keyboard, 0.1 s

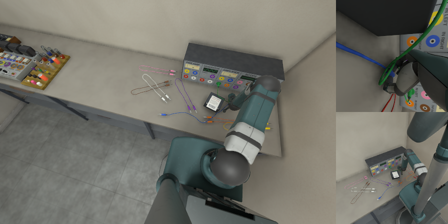R 554 926 518, 63 77 8, -12 0 99, 7, tips 17 30 107, 18 62 109, 7 44 74. Base. Camera 1778, 0 91 41, 100 0 0

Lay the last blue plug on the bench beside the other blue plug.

> x6 thumb 0 5 -2 index 1 -5 -2 middle 0 0 -2
